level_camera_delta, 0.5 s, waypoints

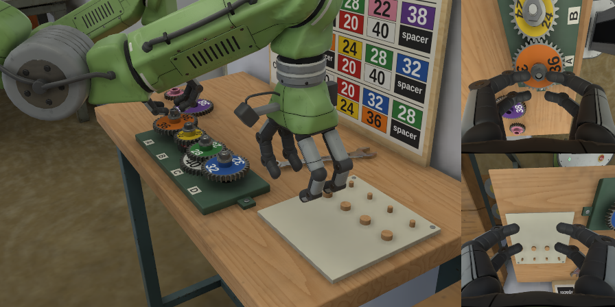R 72 360 579, 0 100 0, -48 0 88, 55, tips 19 -35 135, 18 35 135, -18 35 135, -18 -35 135. L -151 403 966, 0 100 0, -93 0 -38, 21, tips 19 19 130, 18 -19 130, -18 -18 131, -18 18 130. Base. Camera 466, -3 47 88, 100 7 0

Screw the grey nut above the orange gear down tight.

R500500500500500500501t500500500i500500500m500500500r500500500 L502500500500513500492t500499500i500505500m500507500r500492500 B500500500
